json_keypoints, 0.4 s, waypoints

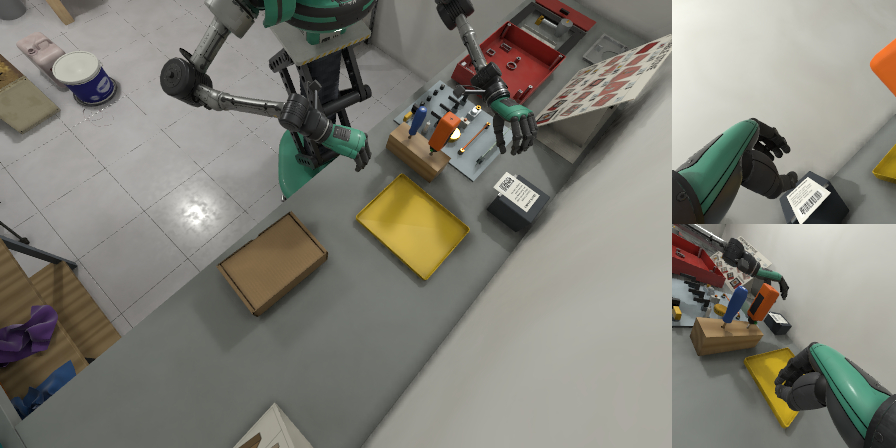R 449 -176 974, 19 25 -95, 66 69 31, 0, tips 15 42 124, 21 53 125, 4 50 125, -12 51 121, -28 53 109. L 649 181 999, 74 -23 -63, -61 16 -78, 29, tips 15 -25 125, 21 -68 126, 4 -69 125, -13 -70 122, -27 -72 109. Base. Camera 799 -520 1673, -29 25 -92, 54 84 6
{"right": {"points": [427.0, -205.8, 1087.7, 442.8, -182.5, 970.6, 456.0, -168.8, 976.8], "thumb": [14.7, 42.4, 123.6], "index": [20.7, 52.7, 125.3], "middle": [4.1, 49.9, 125.3], "ring": [-12.4, 51.1, 121.3], "little": [-27.6, 52.8, 108.9]}, "left": {"points": [559.8, 208.3, 1074.9, 634.0, 184.6, 980.4, 663.7, 176.6, 1018.4], "thumb": [14.9, -24.9, 124.5], "index": [20.9, -68.4, 125.5], "middle": [4.1, -69.2, 125.2], "ring": [-12.6, -69.6, 121.7], "little": [-27.5, -71.6, 109.3]}, "base": [0.0, 0.0, 0.000]}

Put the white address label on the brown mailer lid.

{"right": {"points": [427.2, -205.7, 1087.6, 442.9, -182.5, 970.5, 456.1, -168.7, 976.7], "thumb": [15.7, 45.3, 122.7], "index": [21.1, 49.6, 124.4], "middle": [3.7, 48.2, 124.4], "ring": [-12.4, 51.9, 121.3], "little": [-27.7, 53.4, 108.9]}, "left": {"points": [578.8, 211.9, 989.8, 654.9, 188.2, 896.9, 683.9, 180.1, 935.6], "thumb": [15.0, -24.7, 124.6], "middle": [4.3, -69.4, 125.2], "ring": [-12.6, -68.8, 121.7]}, "base": [0.0, 0.1, 0.000]}
